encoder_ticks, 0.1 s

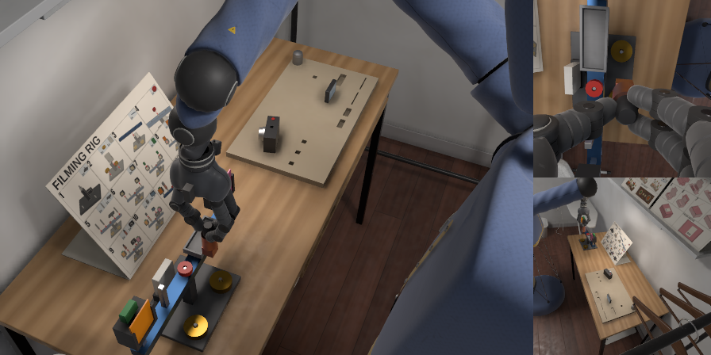R joints 117 8 -103 118 -69 19 3, 548 131 276, -1 0 -100, -95 -30 1, 9, tips 0 -16 176, 15 14 178, -15 17 178. Torso joints 714. Base. Camera 21 590 1156, 43 -52 -73, -77 -64 0
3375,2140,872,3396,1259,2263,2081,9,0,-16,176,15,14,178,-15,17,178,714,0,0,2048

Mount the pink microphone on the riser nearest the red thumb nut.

3377,2086,885,3335,1255,2277,2087,0,0,-3,171,15,4,174,-15,7,174,713,0,0,2048
